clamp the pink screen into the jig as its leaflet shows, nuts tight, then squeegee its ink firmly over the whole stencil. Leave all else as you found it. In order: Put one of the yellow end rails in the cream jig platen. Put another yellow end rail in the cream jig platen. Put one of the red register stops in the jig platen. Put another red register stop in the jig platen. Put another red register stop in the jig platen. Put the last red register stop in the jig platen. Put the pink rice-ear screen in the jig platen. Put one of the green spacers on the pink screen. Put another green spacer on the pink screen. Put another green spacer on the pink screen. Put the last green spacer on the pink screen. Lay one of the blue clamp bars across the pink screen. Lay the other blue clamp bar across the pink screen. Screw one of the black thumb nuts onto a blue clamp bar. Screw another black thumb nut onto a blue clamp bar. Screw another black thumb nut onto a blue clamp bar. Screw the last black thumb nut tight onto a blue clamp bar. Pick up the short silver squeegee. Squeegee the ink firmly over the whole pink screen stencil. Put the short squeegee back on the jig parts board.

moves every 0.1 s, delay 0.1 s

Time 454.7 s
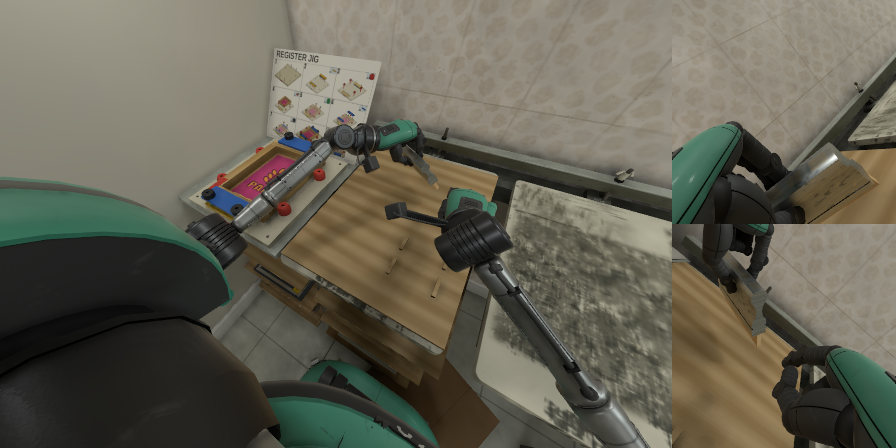C551 R552595325518594530548466581000t533578595i529610622m505540564r490538558l478538555e580594224 L546588374559579519425562476004t516472623i523453625m506453623r490457556l478458551e442584310 E533544

L502527501
L502525501
L502516500t503468487m498514491
hold
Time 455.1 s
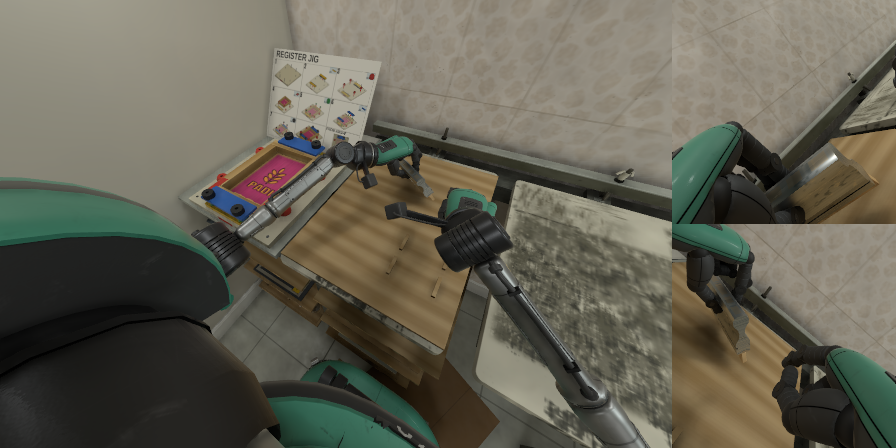C551 R552595325518594529548466581000t533578595i529610622m505540564r490538558l478538555e580594224 L546598375559579519425562476004t516472623i523453625m506453623r490457556l478458551e442587307 E533544

L502501501
L502502501
L502503501t502475492i496512495m499511494
L500505500t501491498i499504498m499504498
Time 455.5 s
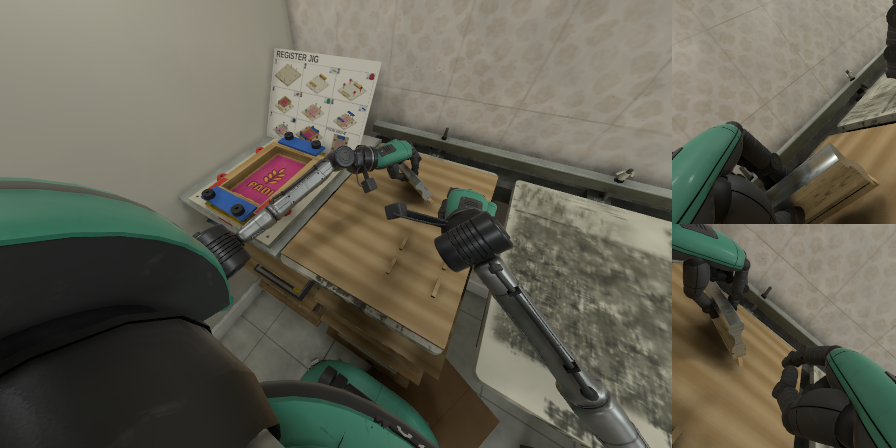C551 R552595325518594530548466581000t533578595i529610622m505540564r490538558l478538555e580594224 L546600374559579519425562476004t516472623i523453625m506453623r490457556l478458551e442588307 E533544

L498507500t500501500i499500500m501500500
L497509500t500501500i500499500m501499500
L497510500t500501499i500498500m500499499
L497511499t501501499i501495500m500498499
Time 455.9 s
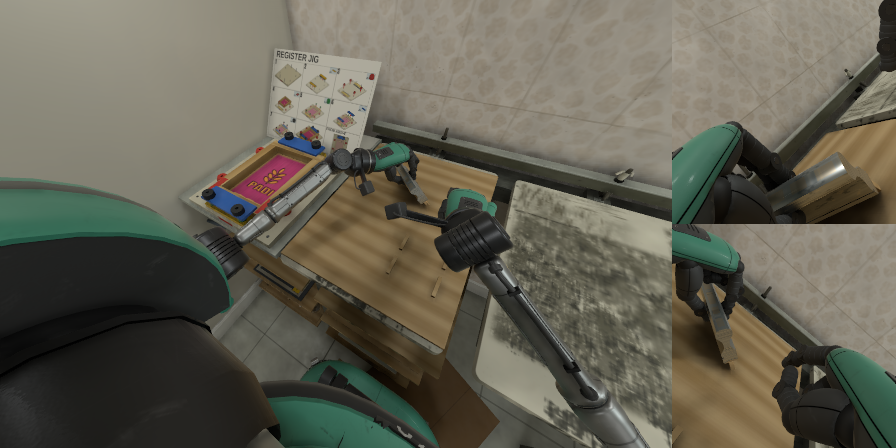C551 R552595325518594530548466581000t533578595i529610622m505540564r490538558l478538555e580594224 L544602374559579519425562476009t515475623i524452625m506451624r490457556l478458551e441588306 E533544

L496512499t501503500i500492500m500492500r500501501l500501501
L496512498t500508501i500484501m500483501r500501502l500500503
L497513498t500514501i500483500m500476501r500502506l500501504
L497512499t500516501i500481501m500481502r500501504l501502506
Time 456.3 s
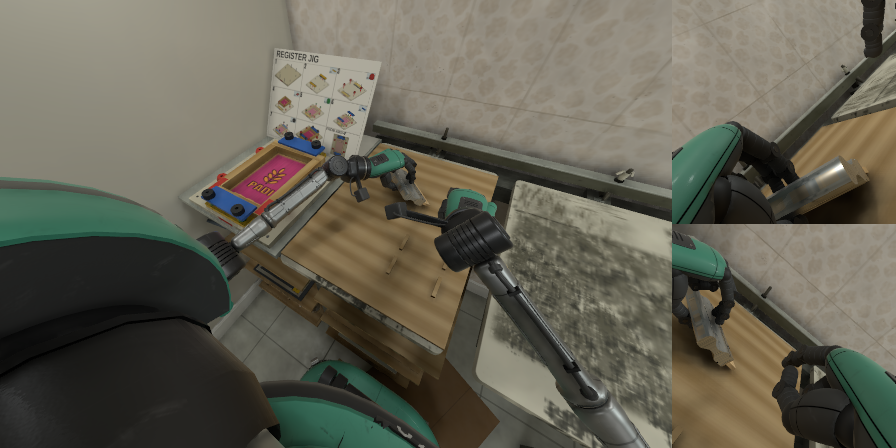C551 R552595325518594529548466581000t533578595i529610622m505540564r490538558l478538555e580594224 L542606373559579519425562476028t515481624i524440625m506438624r490458558l478458553e440589304 E533544

L497512499t500512500i500487500
L497510499499500501500m500497501r500502503l500501502
L497510498499500502500t499504500r500502503l500500502
L496509498r500501503
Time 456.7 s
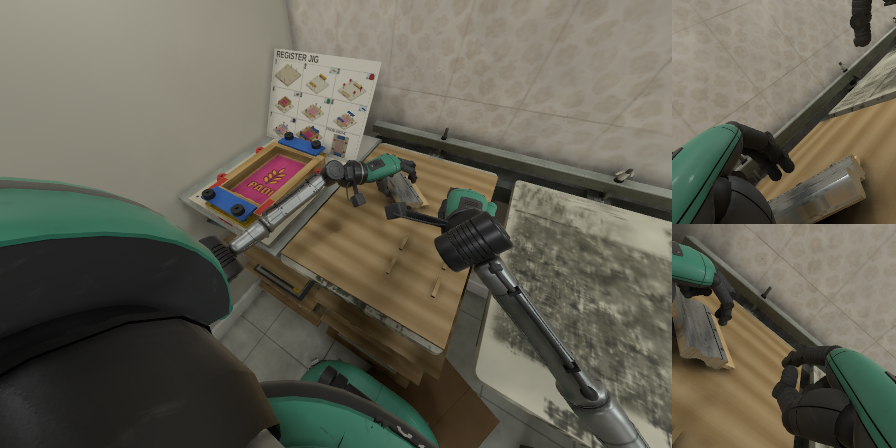C551 R552595325518594530548466581000t533578595i529610622m505540564r490538558l478538555e580594224 L540609373559579519425561476050t515489624i524424625m506424625r490460563l478460558e438590303 E533544

L495507498499501502500
L494506498499501502500r500499501l501501501
L494506498499500502500t500512500r500499501
L493505497499500502500t500513500r500499501
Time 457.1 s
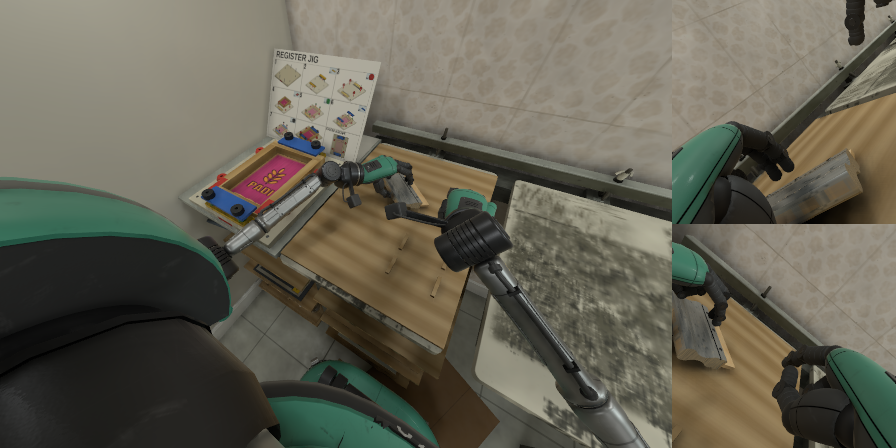C551 R552595325518594530548466581000t533578595i529610622m505540564r490538558l478538555e580594225 L537609372557580518424560476046t515485624i524424625m506424625r490460565l479461559e436590302 E533544

L493505497499500502500
L493505497499500502500t499514500
L493504498499500503500t499514500
L493501498t499515500
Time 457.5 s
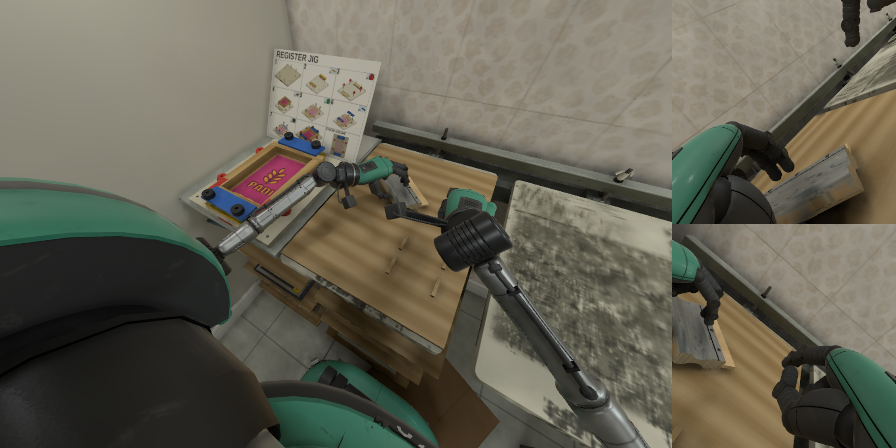C551 R552595325518594530548466581000t533578595i529610622m505540564r490538558l478538555e580594225 L534609371556581518423559476048t515486624i524424625m506424625r490460566l479461560e433589302 E533544

L495497498498500503500
L496491498498500504500
L497485498498500504500
L497480498498500505500t500494500
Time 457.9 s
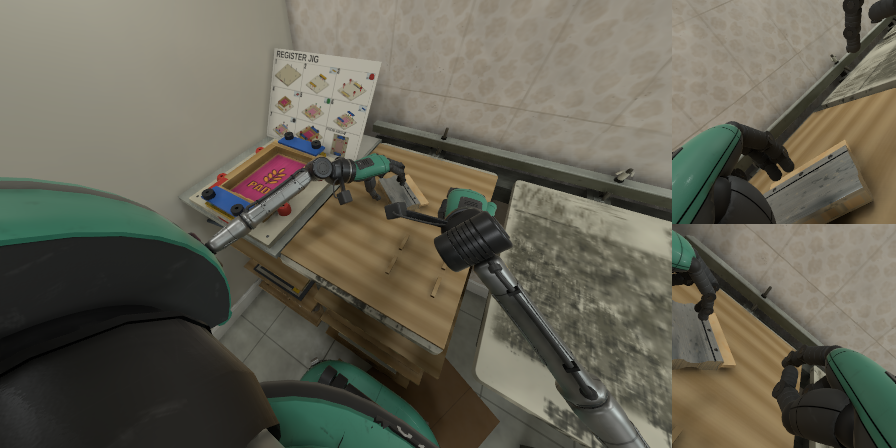C551 R552595325518594529548466581000t533578595i529610622m505540564r490538558l478538555e580594224 L531606370552584517420555475061t514499624i524424625m506424625r490460566l479461560e429587302 E533544

L496478498498500506500t501488500
L493474498498500507500t501487500
L490473496497500507500t500490500
L488473496497500507500t500493500
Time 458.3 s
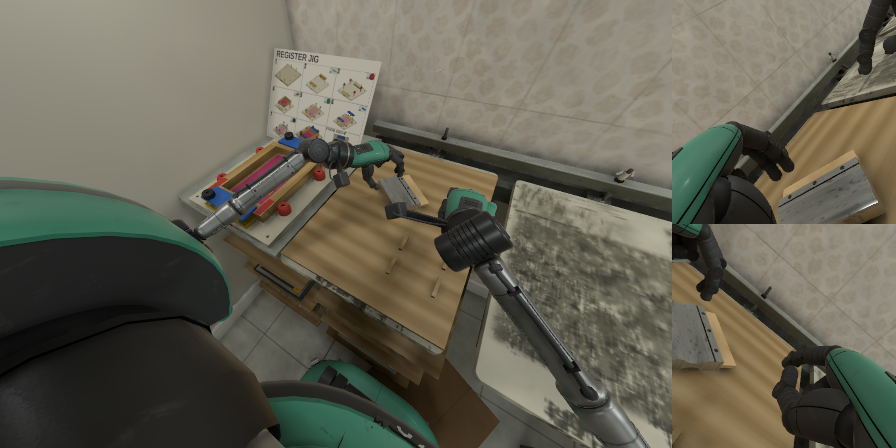C551 R552595325518594530548466581000t533578595i529610622m505540564r490538558l478538555e580594224 L527596369545588515416548473049t515488624i524424625m506424625r490460566l479461560e426581306 E533544

L488477495497501506500
L490483497498501505500
L493490498498500503500
L498497500499500502500
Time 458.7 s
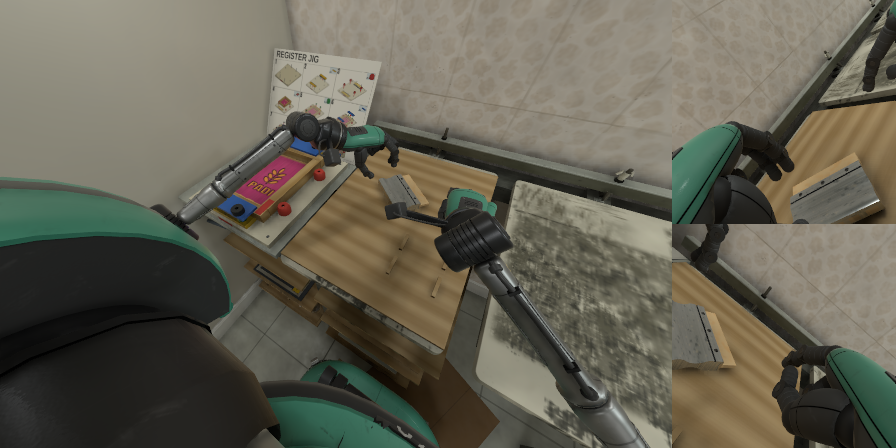C551 R552595325518594530548466581000t533578595i529610622m505540564r490538558l478538555e580594224 L521587367538592512413540473044t515483624i524424625m506424625r490460566l479461560e422575309 E533544

hold
hold
hold
Lt500502500i500497500m500499500
Lt500514501i500483499m500490500r500500506l500500501
